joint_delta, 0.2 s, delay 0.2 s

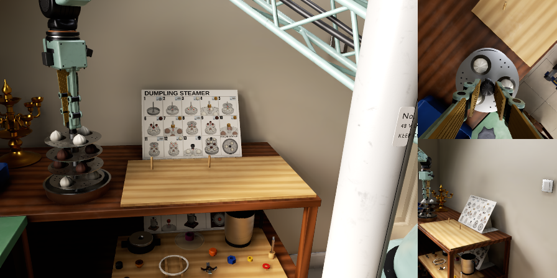R joints -40 56 57 0 67 -84, 812 647 247, 0 0 -100, -83 -56 0, 32. Torso joints 155. Camera -272 401 546, 93 -16 -32, -16 -99 3

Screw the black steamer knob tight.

R500500502500497872489
